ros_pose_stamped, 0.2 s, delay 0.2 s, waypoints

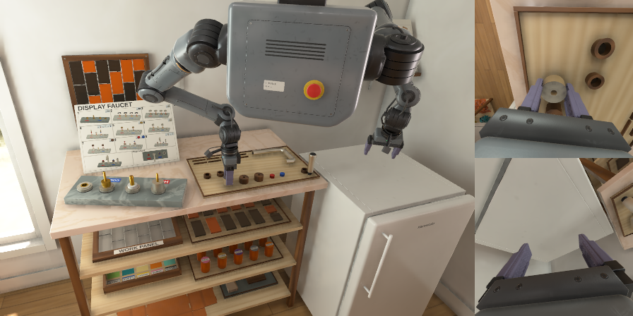R 389 -359 188, 47 0 -88, 0 100 0, 94. L 254 228 37, 0 0 -100, 92 39 0, 43. Base. Camera -861 -42 766, 86 18 -48, 23 -97 4
right_pose: {position: {x: 0.3891, y: -0.3592, z: 0.1885}, orientation: {x: 0.002, y: 0.971, z: 0.001, w: 0.241}}
right_gripper: {position: 0.0940}
left_pose: {position: {x: 0.2541, y: 0.2279, z: 0.0368}, orientation: {x: 0.550, y: 0.835, z: 0.000, w: 0.001}}
left_gripper: {position: 0.0429}
base: {forward: 0.0000, left: 0.0000, turn_left: 0.000}

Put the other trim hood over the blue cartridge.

right_pose: {position: {x: 0.3894, y: -0.3587, z: 0.1885}, orientation: {x: 0.002, y: 0.971, z: 0.001, w: 0.241}}
left_pose: {position: {x: 0.2458, y: 0.2523, z: 0.1200}, orientation: {x: 0.550, y: 0.835, z: -0.002, w: -0.001}}
left_gripper: {position: 0.0329}
base: {forward: -0.0001, left: 0.0001, turn_left: 0.000}
